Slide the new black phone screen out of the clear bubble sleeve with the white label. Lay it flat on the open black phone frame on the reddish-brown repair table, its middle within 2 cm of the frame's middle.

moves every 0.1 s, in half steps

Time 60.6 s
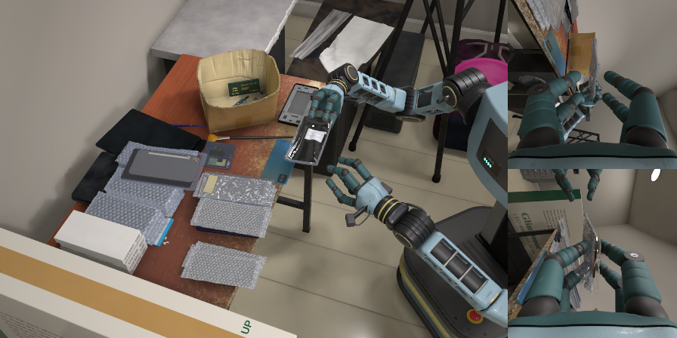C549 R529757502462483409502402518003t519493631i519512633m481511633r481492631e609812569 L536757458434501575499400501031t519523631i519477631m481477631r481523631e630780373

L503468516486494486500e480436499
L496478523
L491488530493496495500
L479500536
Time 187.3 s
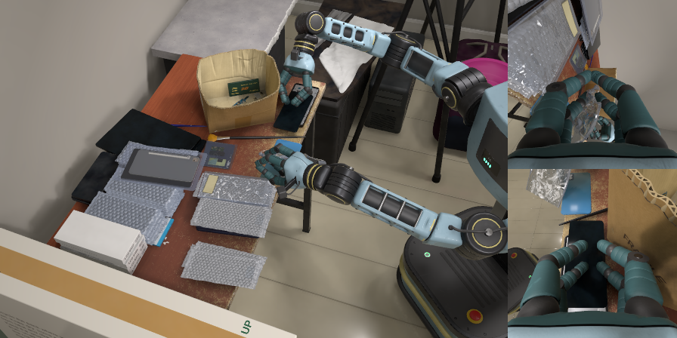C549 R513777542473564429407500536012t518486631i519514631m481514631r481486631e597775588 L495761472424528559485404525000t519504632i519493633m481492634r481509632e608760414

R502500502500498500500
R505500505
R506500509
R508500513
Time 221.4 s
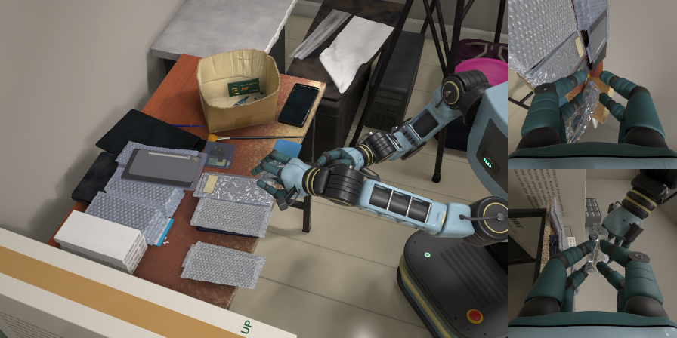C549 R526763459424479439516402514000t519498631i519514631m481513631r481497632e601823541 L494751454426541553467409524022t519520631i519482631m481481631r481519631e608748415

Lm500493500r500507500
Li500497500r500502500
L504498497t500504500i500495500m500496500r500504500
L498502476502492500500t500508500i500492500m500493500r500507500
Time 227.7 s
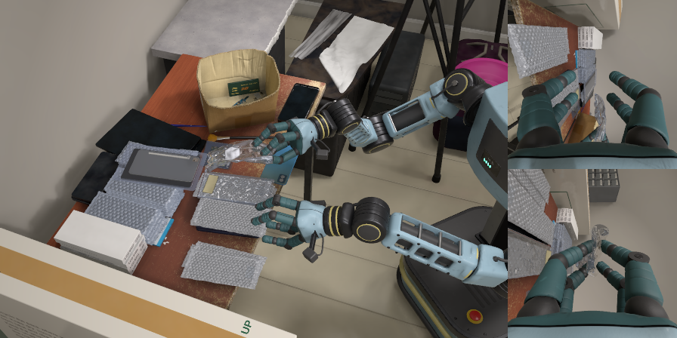C549 R494744465412500453500400500000t519498630i519515631m481513631r481497632e573802530 L494745416408531522469405507045t519531631i519470631m481470631r481530631e617749387

hold
hold
hold
hold
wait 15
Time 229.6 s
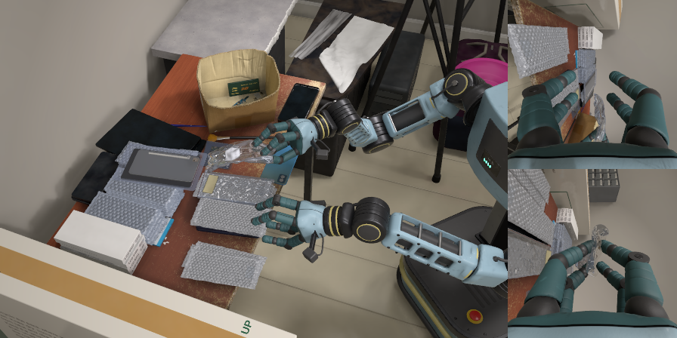C549 R494744465412500453500400500000t519498630i519515631m481513631r481497632e573802530 L494745416408531522469405507045t519531631i519470631m481470631r481530631e617749387

hold
hold
hold
hold
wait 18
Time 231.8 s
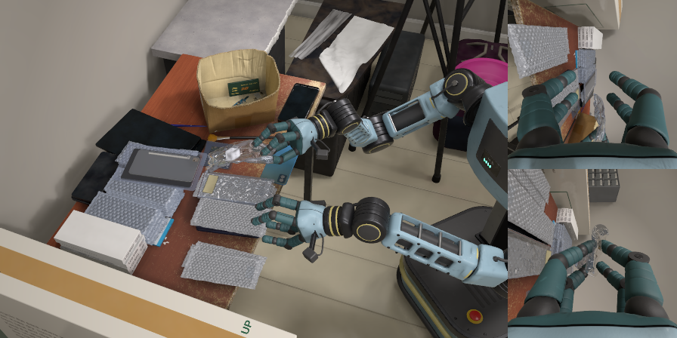C549 R494744465412500453500400500000t519498630i519515631m481513631r481497632e573802530 L494745416408531522469405507045t519531631i519470631m481470631r481530631e617749387

hold
hold
hold
hold
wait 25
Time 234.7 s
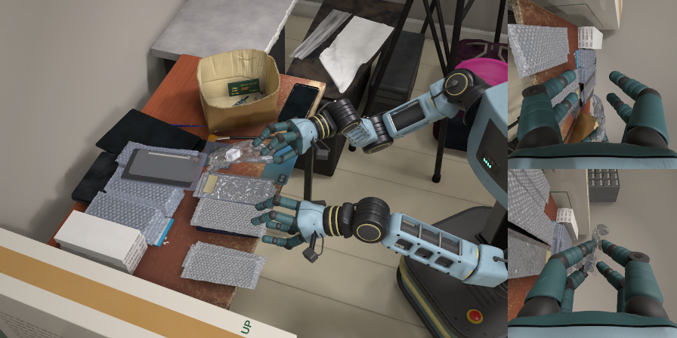C549 R494744465412500453500400500000t518499630i519515631m481513631r481497632e573802530 L494745416408531522469405507045t519531631i519470631m481470631r481530631e617749387

hold
hold
hold
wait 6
R462496506514506502500
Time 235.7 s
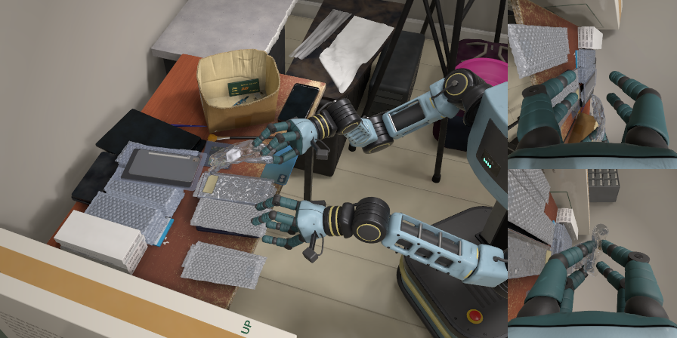C549 R493744465412500453500400500000t518499630i519515631m481513631r481497632e573802530 L494745416408531522469405507045t519531631i519470631m481470631r481530631e617749387

R423494512529510503500
R397492517541512503500
R394492519545510503500
R402492518545508503500
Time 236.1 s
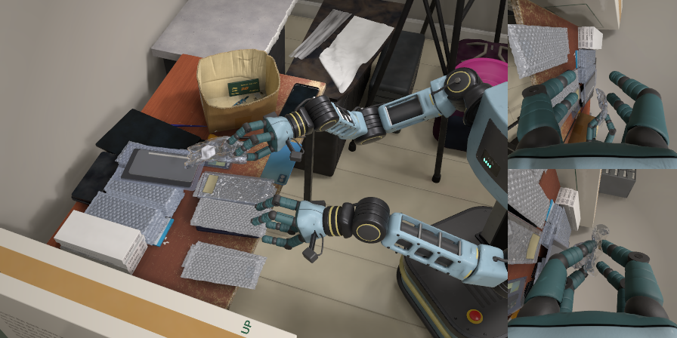C549 R479744467409507459501402481000t518499630i519515631m481513631r481497632e567793530 L494745416408531522469405507045t519531631i519470631m481470631r481530631e617749387

R406492517545508503500
R411496516545506501500
R415498514547504501500
R421504513546504499500
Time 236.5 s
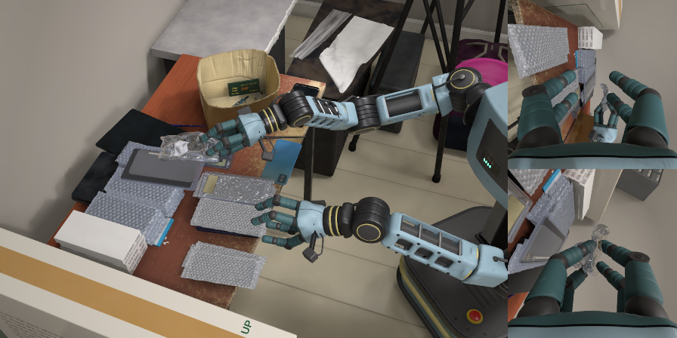C549 R461744470408517466501412453000t519498630i519515631m481513631r481497632e562780528 L494745416408531522469405507045t519531631i519470631m481470631r481530631e617749387

R425510512546502499500
R429518511546502497500
R433524511546500497500
R443536509543496493500
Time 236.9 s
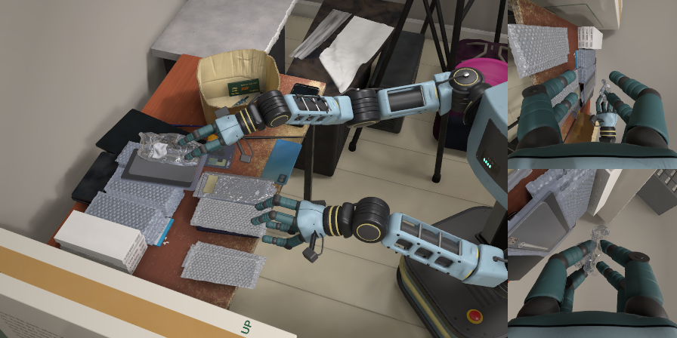C549 R449747472408527472499427432000t519498630i519515631m481513631r481497632e560768522 L494745416408531522469405507045t519531631i519470631m481470631r481530631e617749387

R455548507541494491500
R471558507531494491500
R485562505523496492500
R494560503515498494500
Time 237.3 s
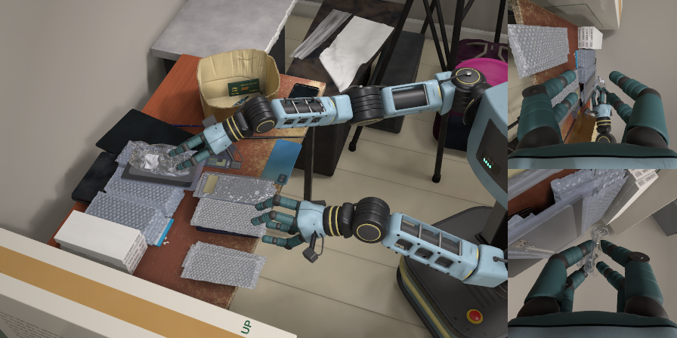C549 R443757473410536475498440420000t519498630i519515631m481513631r481497632e560760516 L494745416408531522469405507045t519531631i519470631m481470631r481530631e617749387

R498552502509498494500
R502536502
hold
hold
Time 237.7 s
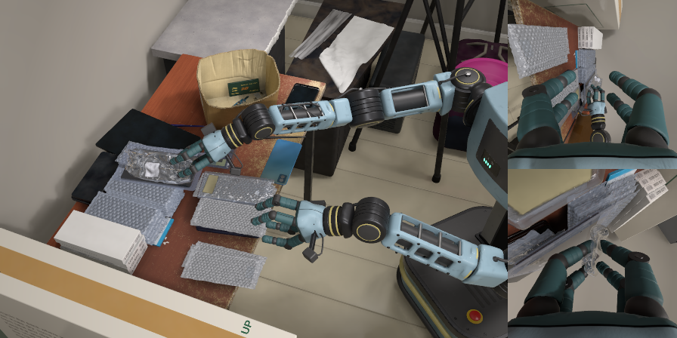C549 R443763473411539475498442418000t519498630i519515631m481513631r481497632e560761515 L494745416408531522469405507045t519531631i519470631m481470631r481530631e617749387

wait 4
R506496501
hold
hold
R506498501
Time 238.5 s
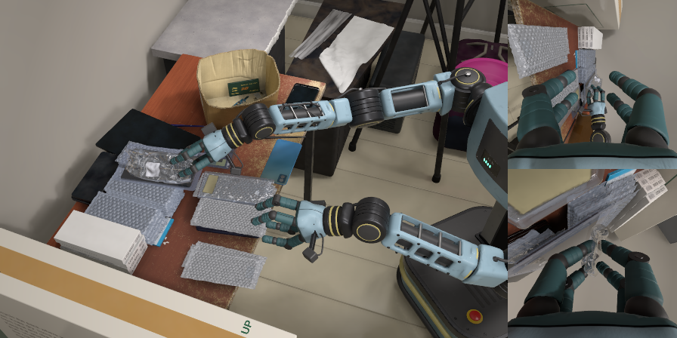C549 R443763473411539475498442418000t519498630i519514631m481513631r481497632e560762516 L494745416408531522469405507045t519531631i519470631m481470631r481530631e617749387

hold
hold
hold
hold
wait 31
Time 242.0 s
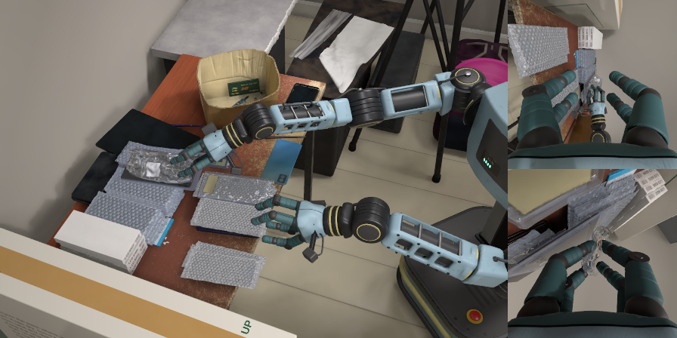C549 R443763473411539475498442418000t518498630i519515631m481513631r481497632e560762516 L494745416408531522469405507045t519531631i519470631m481470631r481530631e617749387

hold
hold
hold
hold
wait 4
